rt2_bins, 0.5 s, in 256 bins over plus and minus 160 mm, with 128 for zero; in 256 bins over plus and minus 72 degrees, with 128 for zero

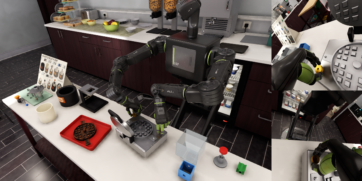R 447 -106 887, 0 1 -100, -88 47 0, 21, tips 15 28 124, 23 63 125, 7 64 125, -10 40 58, -21 40 52. L 448 99 893, 1 1 -100, -64 -77 -1, 20, tips 15 -28 124, 24 -63 125, 6 -64 126, -10 -41 57, -21 -40 52. Base. Camera 991 568 1626, -54 -64 -54, -72 69 -8

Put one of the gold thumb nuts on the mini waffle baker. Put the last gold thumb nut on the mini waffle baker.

0 163 131 134 129 128 129 238 128 128 128 128 128 128 128 128 128 127 129 127 128 129 127 162 131 135 128 128 128 240 128 128 128 128 128 128 128 128 128 127 127 127 128 127 127 128 128 128
